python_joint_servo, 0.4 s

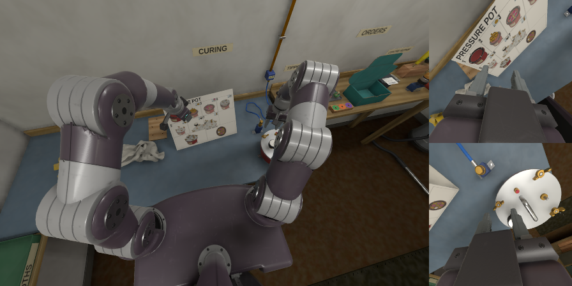R joints 30 35 28 80 -1 37 -4, 441 -407 203, -1 0 -100, -43 -90 1, 45. L joints -20 10 35 94 1 15 -33, 505 28 322, 43 -16 -89, -73 -64 -24, 53. Torso joints 831. Base. Camera 8 -15 890, 49 -10 -87, -20 -98 0
right.servo_j([0.516, 0.615, 0.488, 1.401, -0.011, 0.639, -0.062])
right.gripper.move(0.045)
left.servo_j([-0.344, 0.171, 0.606, 1.635, 0.019, 0.255, -0.573])
left.gripper.move(0.053)
torso.move(0.831)
base.move(0.000, 0.000, 0.000)

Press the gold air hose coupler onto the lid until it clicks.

right.servo_j([0.449, 0.834, 0.372, 1.149, -0.002, 0.779, -0.311])
left.servo_j([-0.344, 0.170, 0.606, 1.636, 0.019, 0.255, -0.574])
